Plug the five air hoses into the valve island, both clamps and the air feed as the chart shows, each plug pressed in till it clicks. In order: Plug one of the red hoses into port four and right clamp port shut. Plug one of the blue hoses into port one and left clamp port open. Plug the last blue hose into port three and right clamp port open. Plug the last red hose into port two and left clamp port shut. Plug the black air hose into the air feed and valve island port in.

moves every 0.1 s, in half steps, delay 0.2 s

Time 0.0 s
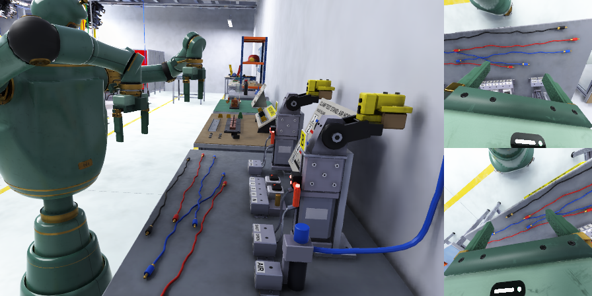C516 R431559479500600499538501593110e402493414 L470539567500600499537501593110e435514623

hold
B502501504
B506503514
R501500502 L501500502 B512507528
B517510540
B520513549
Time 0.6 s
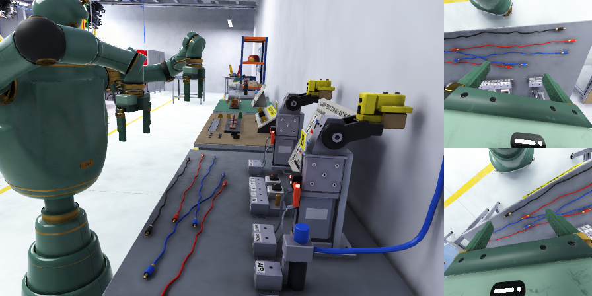C516 R435559483500600499534500594110e410493417 L470539572500600500533500594110e433514627

B522514555
B524514557
B523514555
B520513549
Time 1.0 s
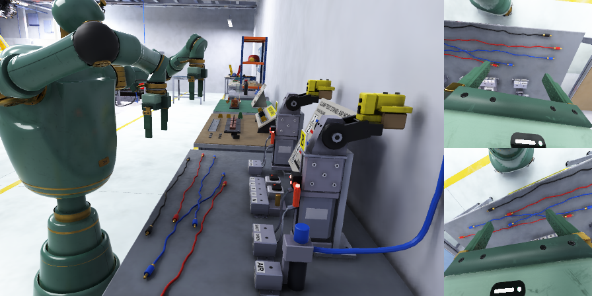C516 R450559500500600499518501598110e435493430 L470539593500600499518501598110e425514641

B516510539
B511507527
B506503513
hold
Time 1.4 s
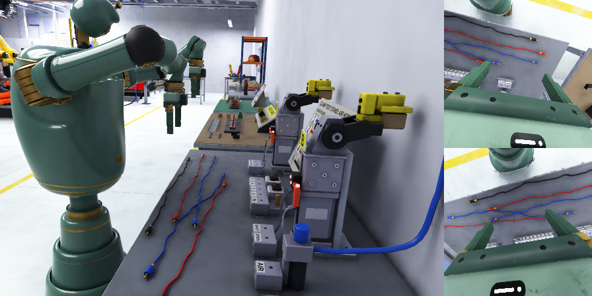C516 R459559514500600499506501600110e453493443 L468539609500600499506501600110e417514651

hold
hold
hold
hold
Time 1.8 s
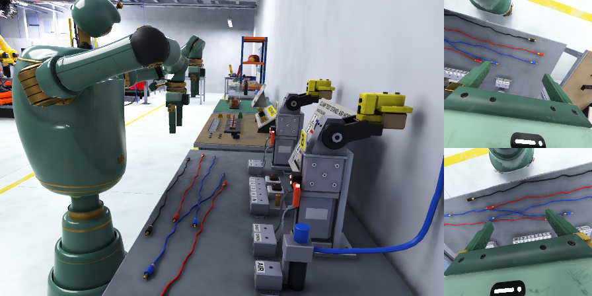C516 R460559514500600499506501600110e454493443 L468539609500600500505500600110e416514651

hold
R499504477498494504495 L504506483504508502495
R502508454495486508486 L511514469508518505486
R506512432492480510500 L519522455510526508500e550484478
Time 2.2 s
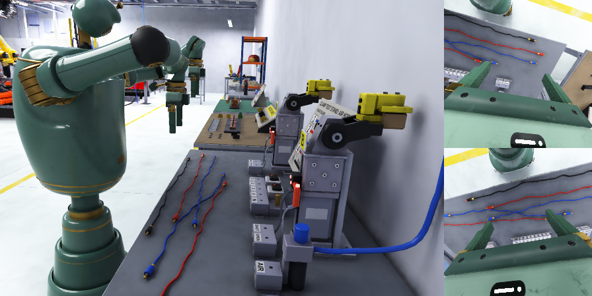C516 R459559512499600499504501600108e453494442 L468539608500600500508500600105e418514651

R508514419490476511489 L521526447512530511489e557476471
R505516414490474514500 L522528446514532510500
R504516412488474515488 L522530446514532510488
R506514413490474514500 L522528446514532510500
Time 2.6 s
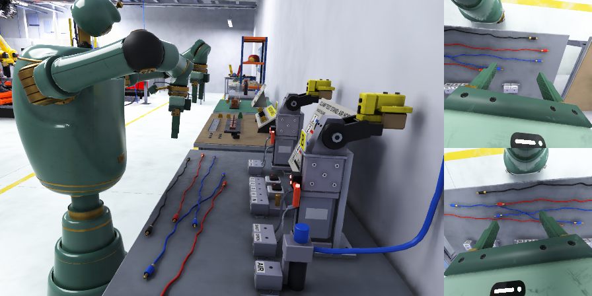C516 R461562496491599492486507599085e451497430 L473545597493599511529492595085e430510644

R506514413490474514488 L522528446514532510488
R506514413487474513500 L522530446514532510500
R506514413487474513489 L522532448514534510489
R507516415489476512500e480524458 L522532448513534509500
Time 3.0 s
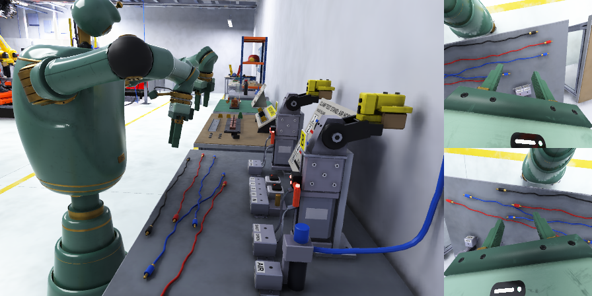C516 R462565477484597482466512593061e447501420 L478552585489597523552485584061e444510633

R506516413489474512489e480526461 L523530447513532509489e545454436
R508516412488474515500e480518465 L523530447514532510500e538436429
R508514412488474515490e479516466 L524528449513532509490e538468429
R507518415489474512500 L523534450513532509500
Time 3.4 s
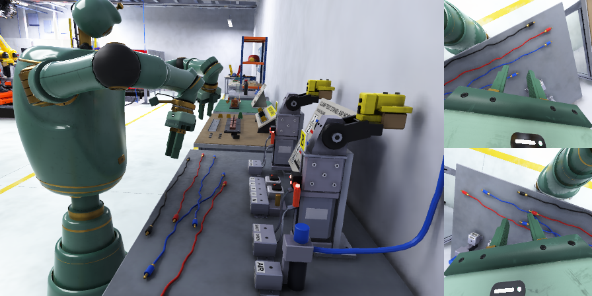C516 R463569458478593471448514584039e442505411 L483559574489592537573482566039e454504618

R508518416489474512496 L525534451513532509496
R507518415487474513500 L524536449514532510500
R509520414489474512500 L523536450514534510500e528516421
R509522414489474512500 L523536450513534509500e521516425
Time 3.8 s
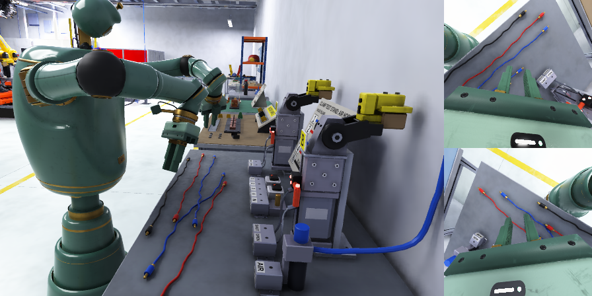C516 R465573439476588460431513571025e437509404 L488567562492587548588483545025e462507601

R508522416489474512500 L523536450513532509500e518526424
R510524418489474512500e479520478 L524538452512532511500e513534428
R511528417489474512500e478520481 L524540452512534511500e509532428
R510528418489474512500e474528478 L525540453513534509500
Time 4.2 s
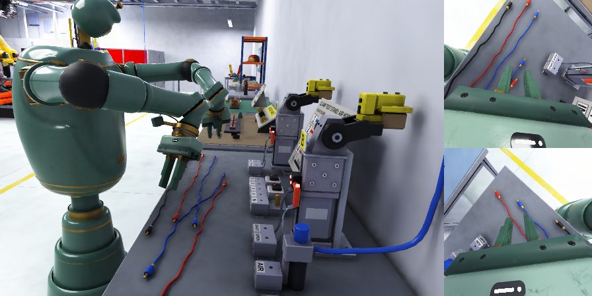C516 R466578421476582449417510555025e432515398 L493575551499581558597487520025e466512584

R508532419489474512500 L525542453513532509500
R510534423489474512500 L523544454514532510500
R512538426489474512500 L521544456514532510500e490546433
R510536437490476511500 L519540462512530507500e489538445
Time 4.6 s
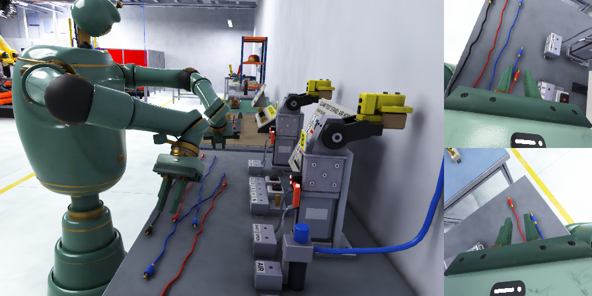C516 R468585403478576438408505538025e426522394 L498585541508575566600494495025e465522568

R507530451493480507500 L515534471508524505500
R505522466495488503500 L510524482505514504500
R503518479 L505518490
R502510489 L503510493500502500500
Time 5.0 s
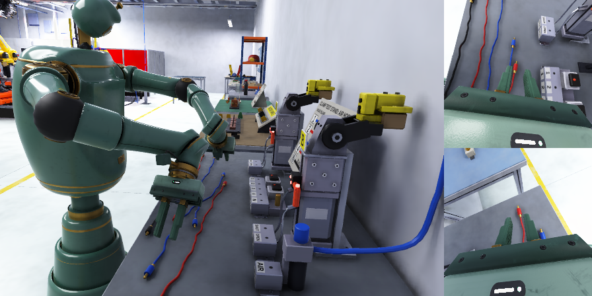C516 R469592392482571432403499525025e422528392 L501592534515571569597500478025e463530558

R501504497 L502504496499502498500
hold
R498500501
hold
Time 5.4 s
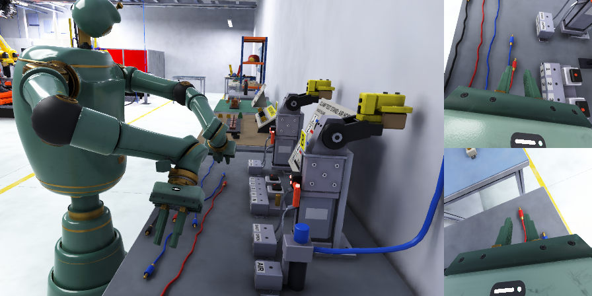C516 R470594390482571432403500525025e422529392 L502594533516571569597500477025e462531557

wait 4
R499498503 L498498501
hold
hold
L498500501
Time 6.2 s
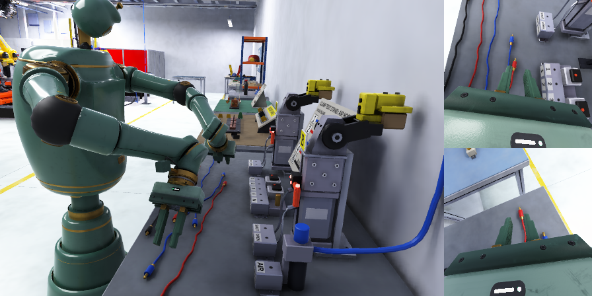C516 R470594390483571432403500525025e422529392 L502593533517571569597500477025e462531557

hold
R500504500 L498504501
R500516500e501520497 L500518500e505508497
R500534500e502538496 L500536500e510518496
R499548498e502548496 L500548500e512530497
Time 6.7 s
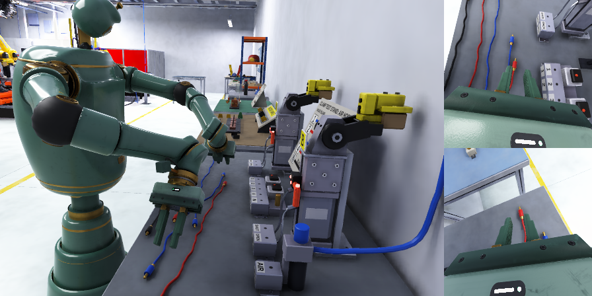C516 R470595390483571432403500524025e422531392 L502595533517571569597500477025e462532557

R500552500e505548497 L502552499e510534496
R498546501e505544497 L500546500e512532497
R498538501e504542495 L498538501e514526500
R499532498e503540493 L498532501e514520500
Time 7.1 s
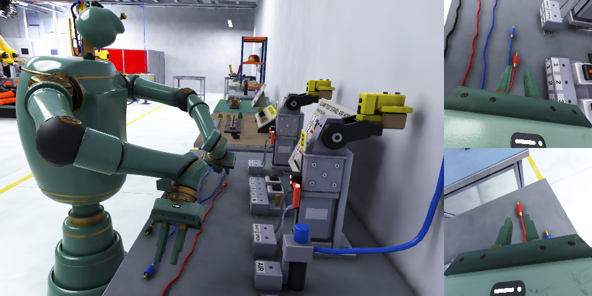C516 R470606390483571432403500524025e423541391 L502607533517571569597500477025e465539556

R499522498e500532493 L500520500e514510500
Le508498497
L498498501
hold
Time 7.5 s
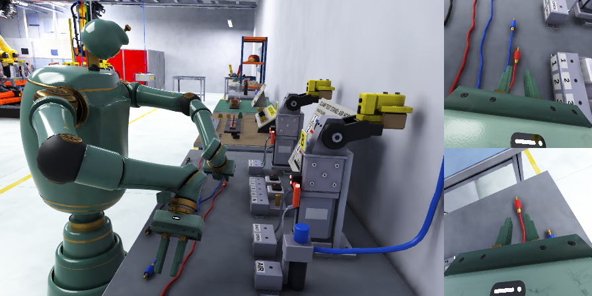C516 R470611390483571432403500524025e423548390 L502612533517571569597500477025e468542556

hold
hold
R494512480500498500500 L503512524500498500500
R486524459 L507524548
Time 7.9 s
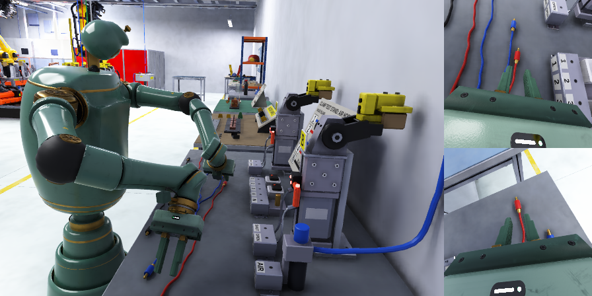C516 R470611390483571432403500524025e423548390 L502611533517571569597500477025e468541556

R484536449500498500500 L509536558500498500500
R487542449 L509542556500496500500
R490538461500498500500 L506538543
R491528475 L504530528
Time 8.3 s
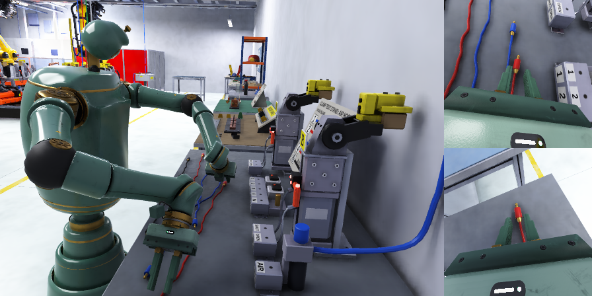C516 R467619380483571431403499523025e418550388 L504618544515571569598500479025e469545565

R494518487 L501518516
R497510492 L499512510
R500510496500500500475 L501512509498500501475
hold
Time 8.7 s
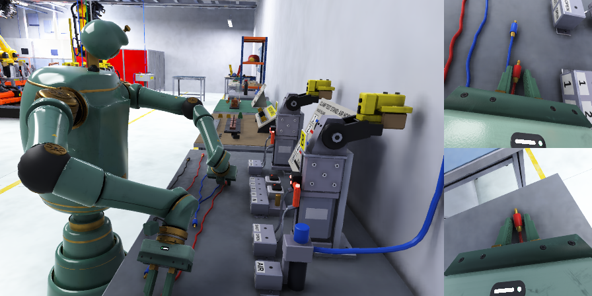C516 R466622377484571431403500523025e416552387 L505622548515571569598500479025e469548567

L502512503
hold
hold
hold
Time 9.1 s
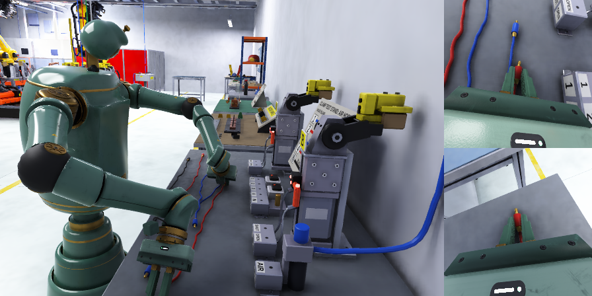C516 R465622377484571431403500523014e416552387 L504622548514571569598501479015e469548567

R502486503502502499500 L502490496496498498500
R503462512506506498500 L499464487492494498500
R505432523511510495500 L495434477489488498500
R502414529513514494500 L490416473485482498500
R505410530516516495500 L491410470482480497500
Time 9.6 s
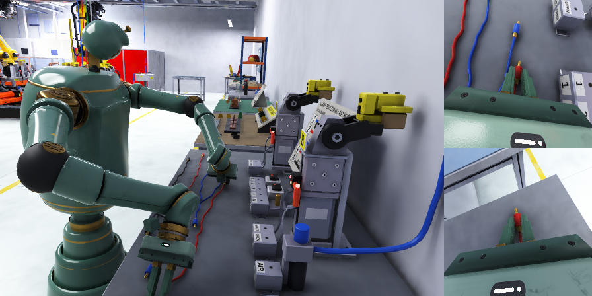C516 R466617378483573434403500525014e415548386 L504617546513573567598499482015e470541569

R507414529518518495500 L493414471480478498500
R507422529520518494500 L493422471478476500500
R507430529521520492500 L494430473477474498500
R512438530521520492500 L497440476477476498500
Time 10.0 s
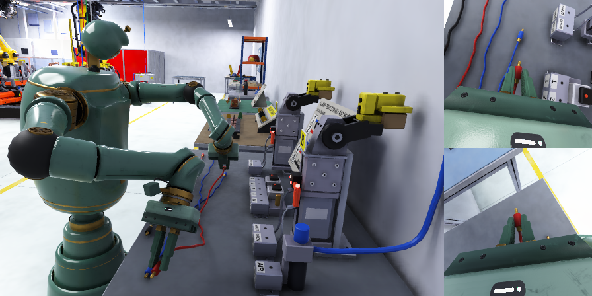C516 R468598385480582446407501537014e414541385 L503598540505582557600496498015e470527571

R519446533520518494500 L500448478477476498500
R521456534520518494500 L504458481477476498500
R520464532519518493500 L503466482477476498500
R516474525516516492500 L503474486482480497500
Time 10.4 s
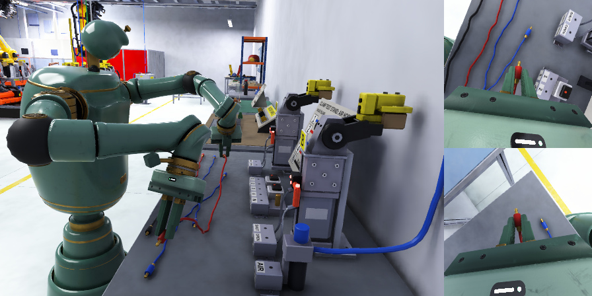C516 R471586391478590462413500550014e416535386 L502586535497590543598496517015e469520574

R510482520515512493500 L501482490485484498500
R508490512510508496500 L501492494490490499500
R503496505 L501496497
R501500502502502499500
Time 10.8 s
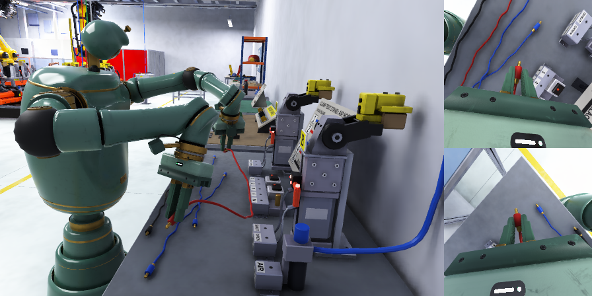C516 R474581396480595475419498559014e418533386 L503581532492595529595498531015e469518577

hold
hold
hold
R498498501
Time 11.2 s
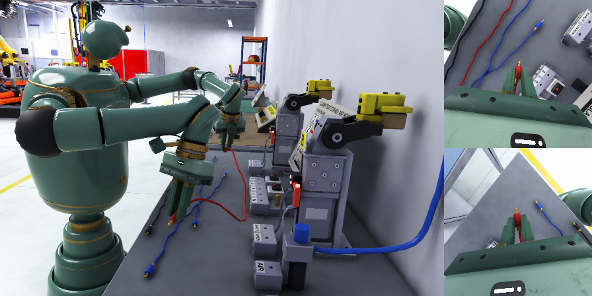C516 R475581397480595477420498560014e418533386 L503580532492595529595498532015e468518577

hold
hold
hold
R505496508508506497500 L501496497492490498500
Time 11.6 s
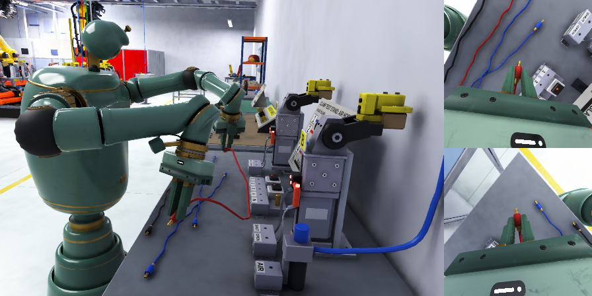C516 R475581397480595476420498560014e418533386 L503581532492595529595498532015e469518577

R513492517514512496500 L503492493483482496500
R521490525519518493500 L504492491477476498500
R524494527522520490500 L506496491475474497500
R525496529524522489500 L508498490473472496500
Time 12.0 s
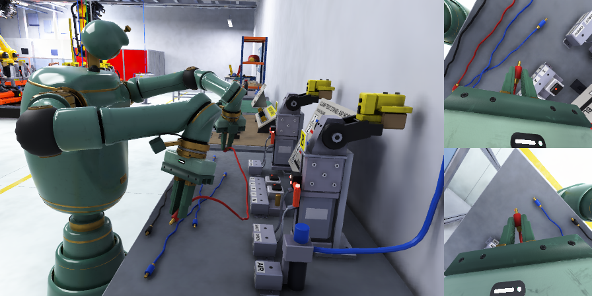C516 R477580399481597484424495564014e419533387 L504579531491597521592500540015e468518581

R525496529524522489500 L507498488475472497500
R525496529524522489500 L507496488473472498500
R527496531524522489500 L508496490472474497500
R528494532524520489500 L510496489473474496500
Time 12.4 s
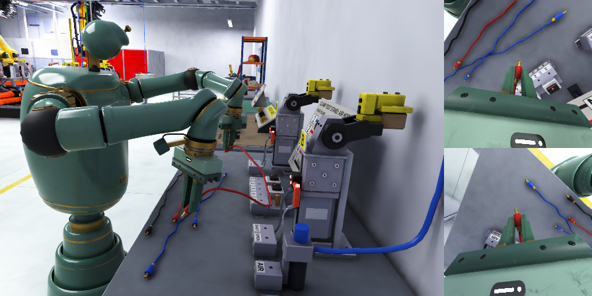C516 R483579405487599504435488575014e420534387 L505579528491600500581508558015e468519589

R529494531524520489500 L510496489475472497500
R529496531522522490500 L509496487475472497500
R531496535524522489500 L510498486473472496500
R533496536524520485500 L512496485473474491500
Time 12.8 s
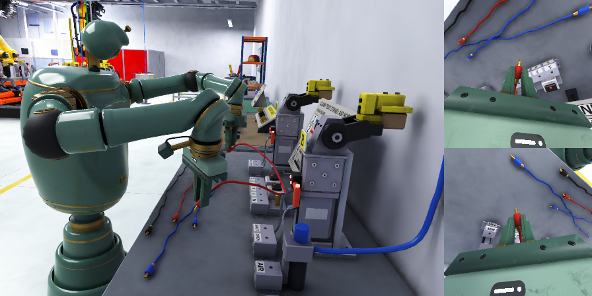C516 R489578412497597523446479581014e421536388 L508578526495597478568519571015e467522597

R534494535520518480500 L513496487475476487500
R536494539514514474500 L513496487482484479500
R542494544507508467500 L516496485490492469500
R552502548502502463500 L525506479494496464500
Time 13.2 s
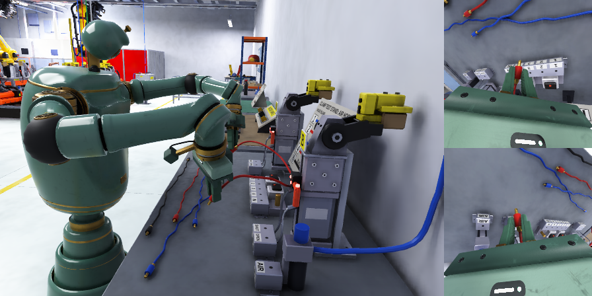C516 R497578420512592537455472585014e419538387 L510578522508592461556529578015e465525605

R558516551500500460500 L533516474497500462500
R567532552499500461500e515522509 L542532466497500462500
R572544554497500462500e524530515 L550546459498500463500
R571560552498500463500e526538519 L556562455499500465500
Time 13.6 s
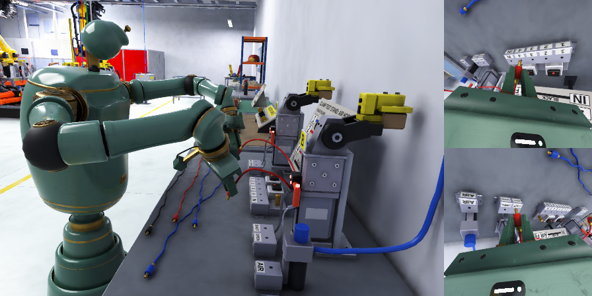C516 R509580430537585538451483585014e421542388 L517580517532584457560517578015e466529605

R566572544498500468500 L559570455498500468500
R556566536498500475500 L554566461498500475500
R545554530498500482500 L543558468501500483500
R531538523498500489500 L529540479501500490500
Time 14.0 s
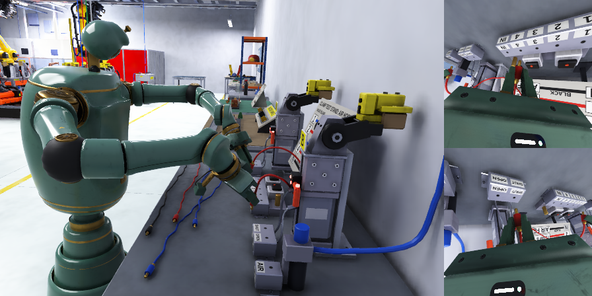C516 R524594440556574537448497585014e428551393 L528593507550574455563504577015e469540595

R517524513 L517524487
R508512505 L508512495
R501506502 L502508499
R498504501 L498506501
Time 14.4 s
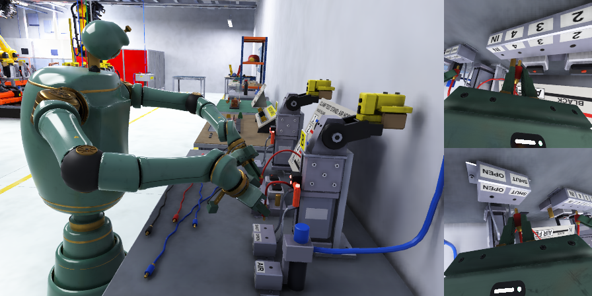C516 R531601444560571536448500585014e431555397 L534601502555571455563501577015e470546589

R498502501
hold
hold
R503512501 L502508496497500492500
